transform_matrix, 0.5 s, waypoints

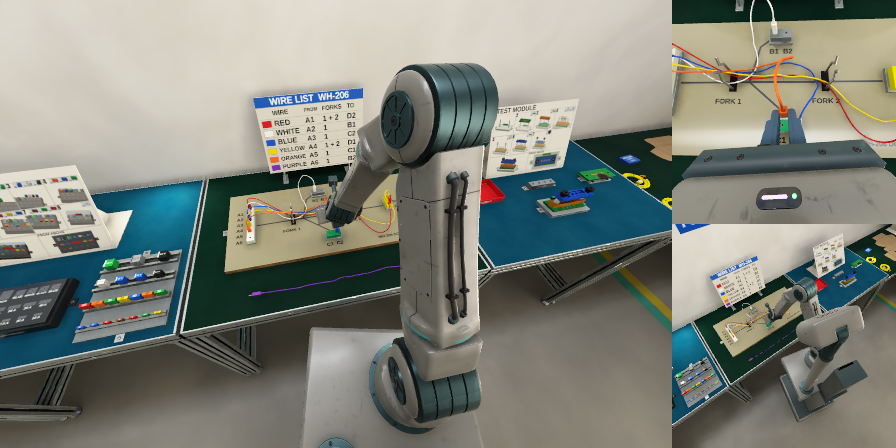R 531 184 981, 57 17 -81, 31 -95 2, 11. Base. Camera -1 153 1604, 62 2 -78, 3 -100 0
matrix: 0.765 0.308 0.565 0.531 0.260 -0.951 0.166 0.184 0.589 0.020 -0.808 0.981; gripper: 0.011
base: 0.000 0.000 0.000

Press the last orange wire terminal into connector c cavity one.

matrix: 0.724 0.241 0.646 0.516 0.180 -0.971 0.160 0.186 0.666 0.000 -0.746 0.943; gripper: 0.005
